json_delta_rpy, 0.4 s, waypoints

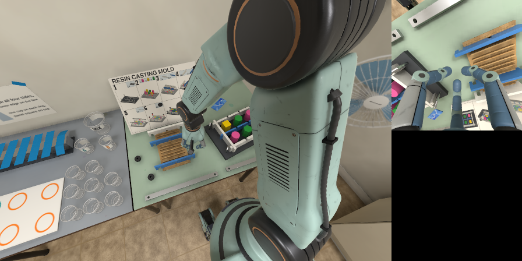R 346 87 901, 0 -2 -100, 81 59 -2, 23, tips 0 -20 146, 17 9 146, -16 10 146. Base. Camera 38 187 1515, 51 -18 -84, -33 -94 0

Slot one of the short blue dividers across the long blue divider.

{"arm": {"position": {"x": -15.2, "y": 89.8, "z": -13.2}, "rotation": {"roll": 1.0, "pitch": 0.5, "yaw": -32.9}, "grip": 0.17, "thumb": {"thumb_x": 0.0, "thumb_y": -0.2, "thumb_z": 0.2}, "index": {"index_x": 0.3, "index_y": 0.1, "index_z": 0.1}, "middle": {"middle_x": -0.3, "middle_y": 0.1, "middle_z": 0.1}}, "base": {"forward": 0.0, "left": -0.1, "turn_left": 0.0}}
